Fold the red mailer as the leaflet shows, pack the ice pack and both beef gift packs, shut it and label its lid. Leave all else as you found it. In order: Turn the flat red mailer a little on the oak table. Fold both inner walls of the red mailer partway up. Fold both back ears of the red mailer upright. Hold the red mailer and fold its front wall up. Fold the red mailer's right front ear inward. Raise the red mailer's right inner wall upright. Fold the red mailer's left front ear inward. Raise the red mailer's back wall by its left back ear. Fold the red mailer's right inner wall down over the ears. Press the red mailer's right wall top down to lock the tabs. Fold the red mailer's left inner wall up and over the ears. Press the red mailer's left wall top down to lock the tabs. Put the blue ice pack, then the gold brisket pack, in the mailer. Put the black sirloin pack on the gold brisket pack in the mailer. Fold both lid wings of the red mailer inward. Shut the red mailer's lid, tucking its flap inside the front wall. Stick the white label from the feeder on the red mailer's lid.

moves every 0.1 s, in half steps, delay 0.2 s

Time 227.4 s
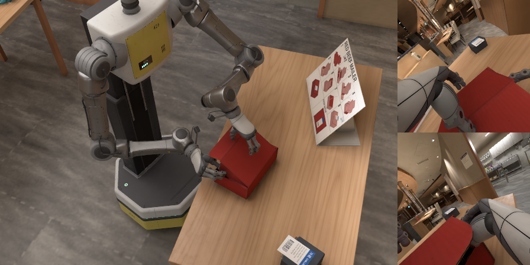C551 R510872500591535478482485403000t518544633i525562634m508560634r489547560e384861531 L531857521501600499425501566089t509506633i525401635m507402635r489457571e543828619

R498492504t496523489i499494498 L500456500t501493501i500502500m500502500e509484491
R498492504t496523490 L493446497494498492500e510480483
R498488501502500503500t496523490i500493498 L487444492493500490500t499503500e504480475
R499484498503500505500t496522490 L482444481491502487500t500501500e501482467
R503476498505498507500t496522490 L480448472490502485500e498480460
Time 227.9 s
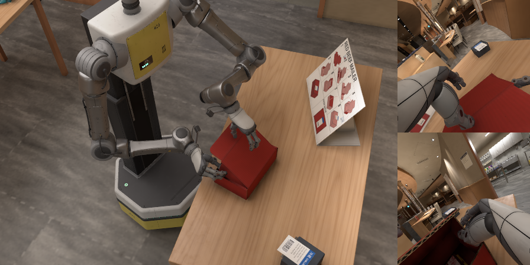C551 R510870499591536477481486403000t518546633i525563634m506559633r489547560e384861532 L531848520505600496424506565075t511494634i525403635m507403635r489457571e545825617

R507472495506498508500t496522490 L478450469490500485500
R510468493506498508500t496522490m500490495 L478450469490500485500
R513466493506500508500t495522490 L477450472491502487500
R509470496503500505500t495522490 L482458478492502489500
R504482499t495522490 L490478490
